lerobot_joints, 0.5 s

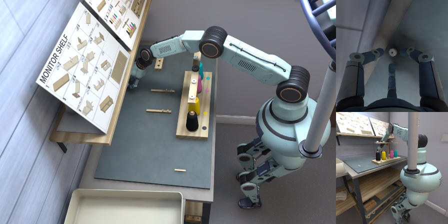R joints 19 55 59 25 26 147, 749 -228 917, 58 -4 -82, -81 6 -58, 42, tips 0 -29 147, 25 14 146, -25 14 146. Torso joints 284. Base. Camera 374 858 2053, 10 -61 -79, -99 -7 -8
{"j1.pos": 19.2, "j2.pos": 55.5, "j3.pos": 58.9, "j4.pos": 24.5, "j5.pos": 26.2, "j6.pos": 146.8, "grip.pos": 29, "thumb_x.pos": 0.0, "thumb_y.pos": -29.3, "thumb_z.pos": 146.8, "index_x.pos": 25.2, "index_y.pos": 14.1, "index_z.pos": 146.4, "middle_x.pos": -24.7, "middle_y.pos": 14.2, "middle_z.pos": 146.2, "t1.pos": 283.9, "forward.pos": 0.0, "left.pos": 0.0, "turn_left.pos": 0.0}

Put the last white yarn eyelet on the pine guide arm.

{"j1.pos": 18.8, "j2.pos": 61.0, "j3.pos": 50.1, "j4.pos": 21.6, "j5.pos": 28.9, "j6.pos": 150.3, "grip.pos": 29, "thumb_x.pos": 0.0, "thumb_y.pos": -29.3, "thumb_z.pos": 146.7, "index_x.pos": 25.3, "index_y.pos": 14.1, "index_z.pos": 146.4, "middle_x.pos": -24.9, "middle_y.pos": 14.2, "middle_z.pos": 146.1, "t1.pos": 283.8, "forward.pos": 0.1, "left.pos": 0.1, "turn_left.pos": 0.0}
